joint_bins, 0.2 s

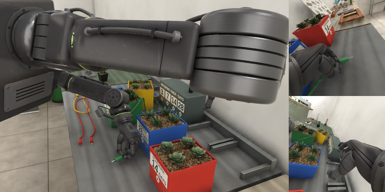R joints 70 102 -87 107 146 -36 -56, 420 -401 1027, 15 37 -92, 84 44 31, 44, tips 13 0 101, 12 78 102, 5 36 62, -8 33 55, -18 33 50. L joints 53 -4 -94 80 85 -53 -19, 261 -208 833, -35 7 -94, 18 98 0, 0, tips 14 -30 90, 16 -45 92, 6 -37 54, -8 -35 48, -18 -35 44. Torso joints 773. Base. Camera -226 -548 1300, 81 44 -38, 48 -88 1

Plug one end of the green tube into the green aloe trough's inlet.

129 96 140 108 93 116 160 140 128 128 128 128 128 128 128 128 128 128 128 128 128 128 128 134 149 132 164 106 126 171 0 128 127 127 128 130 127 128 128 128 128 128 128 128 128 128 128 128 128 128
